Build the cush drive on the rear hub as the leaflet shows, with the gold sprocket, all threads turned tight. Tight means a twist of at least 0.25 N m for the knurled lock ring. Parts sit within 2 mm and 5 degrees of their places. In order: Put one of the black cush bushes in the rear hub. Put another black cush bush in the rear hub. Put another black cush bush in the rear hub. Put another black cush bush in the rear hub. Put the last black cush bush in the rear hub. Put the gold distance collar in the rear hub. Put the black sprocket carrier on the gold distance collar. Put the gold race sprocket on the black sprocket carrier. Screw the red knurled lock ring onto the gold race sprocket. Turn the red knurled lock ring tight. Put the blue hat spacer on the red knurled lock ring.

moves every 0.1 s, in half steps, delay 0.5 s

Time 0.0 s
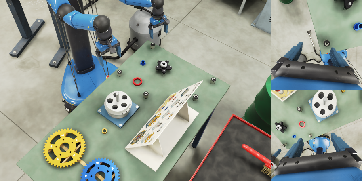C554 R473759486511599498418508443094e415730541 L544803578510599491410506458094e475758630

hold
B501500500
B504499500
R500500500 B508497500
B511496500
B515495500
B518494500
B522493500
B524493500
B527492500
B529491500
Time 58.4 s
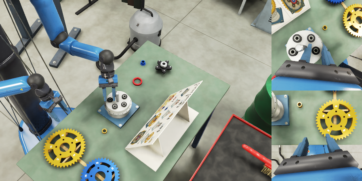C554 R413799427535591476450497414060e313756437 L470796450503587451400500495036e403758523

R596520481 L535490566500480500500
R592524481501498498500 L544494562501480498500
R578530485501496498500 L551498557501482498500
R558536490500496500500 L559500554501482498500
R532540495 L571502554501480498500
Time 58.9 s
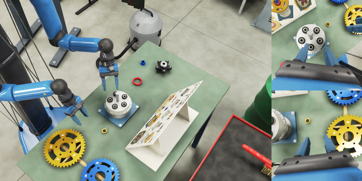C554 R440802422535591477446500416047e340759438 L472788463508587452401502488060e399758526

R514538499498498499500 L580502554501480498500
R504526500 L588504551501480498500
R500514500 L593506552503480499500
L595510551503482499500
L597510552501482498500
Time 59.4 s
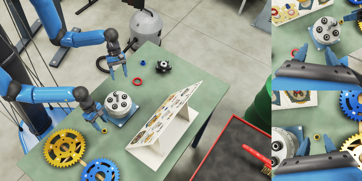C554 R461809418536591478447500415047e362755436 L483787478516587454404503472060e401758527

L593512554501482498500
L593512556500482500500
L589514559500482500500
L585516561500480500500
L582522564500480500500
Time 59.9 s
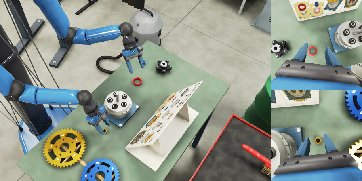C554 R464816417536591478448500415047e364754436 L509789494526587459412504453060e417755527

L577524564500480500500
L564528554499482502500
L548532541499484502500
L529536527499488502500
L512534511
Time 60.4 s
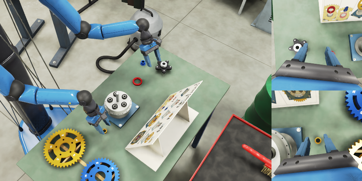C554 R464816417536591478448500415047e364754436 L535793510532587463421503439060e436747530

L503522504500496500500
L500510500
L498504499
hold
hold
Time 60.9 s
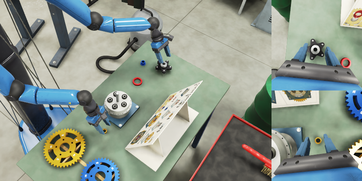C554 R464816417536591478448500415047e364754436 L550802523535588467431500427060e451737535

hold
R498516499500498500500
R498532499
R498532499
R500524500
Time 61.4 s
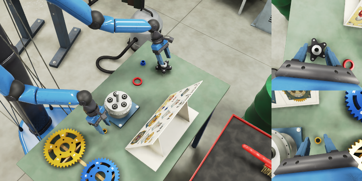C554 R464816417536591478448500415047e364754436 L550805524536588467432500426060e452736535

R500514500
hold
hold
R500498500501500498460
R500498500501500498460
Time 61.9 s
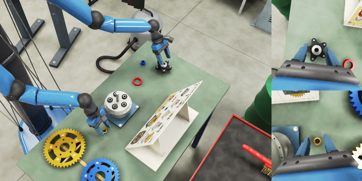C554 R464822417536591478449500414047e364754436 L550805524536588468432500426060e452736535

R498498499500500500460
hold
hold
hold
hold
R499500502500500500464
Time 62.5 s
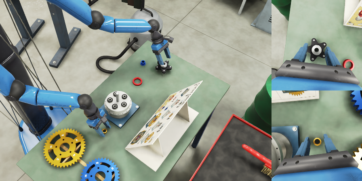C554 R464823417537590478449500414047e365754436 L550805524536588468432500426060e452736535

hold
R500500500
hold
hold
hold
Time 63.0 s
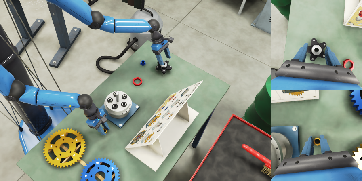C554 R464823417536591478449500414026e364754436 L551805524536588468432500426060e452736535

hold
R500478500
R501452503500502500500
R504430509
R508416515500502500500
R512412524
R519414533502500501500
R525418543502496501500
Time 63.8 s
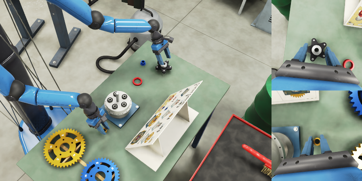C554 R464819417537590478449500414025e364754436 L551805524536588468432500426060e452736535

R529422552501494498500
R532428560500492500500
R536430569500490500500
R540434573500490500500
R540444573500488500500
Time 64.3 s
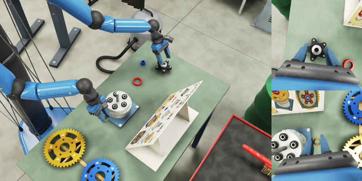C554 R468797423537591479448501415025e366754437 L550805524536588468432500426060e452736535

R532464563500490500500
R525488547500492500500
R515512528500494500500
R507526513500496500500
R501522503
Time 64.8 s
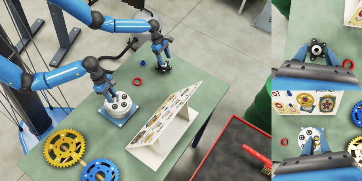C554 R477778441539590482456501410025e377749442 L550805524536588468432500426060e452736535

R500512500
hold
hold
hold
R500504500
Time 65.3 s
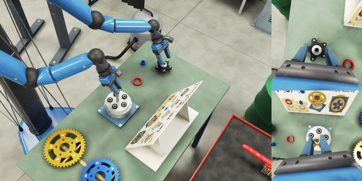C554 R482779450539591484461500408025e383745446 L551805524536588468432500426060e452736535

R500508500
R499512502
R499516502
R500532500
R500548500
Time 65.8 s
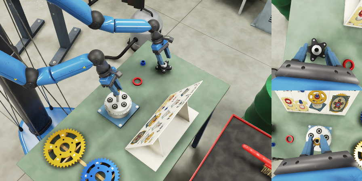C554 R482780450539591484461500408025e383745446 L551805524536588467432500426060e452736535

R498556499
R498556499 L500502500
R500548500 L498518499500502500500
R500534500 L496532498
R499520502 L496534498
